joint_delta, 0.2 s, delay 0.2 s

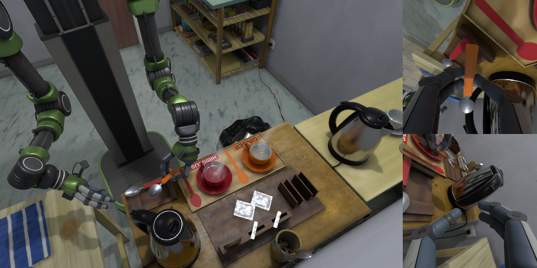R joints 18 -14 122 42 -99 -28, 485 -160 152, 77 58 -27, 49 -24 84, 28, tips 0 -23 145, 12 22 147, -12 22 146. L joints -9 -3 116 9 -74 -131, 491 51 107, 2 -63 -78, 90 35 -26, 11, tips 0 13 145, 12 -15 147, -12 -15 147. Torso joints 576. Base. Camera 895 -51 865, -52 30 -80, 53 85 -3

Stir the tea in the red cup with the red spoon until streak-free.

R406458601250522128501t500500501i500500500m500500500 L695409577647445833489t500485493i500514495m500514495 B500500500
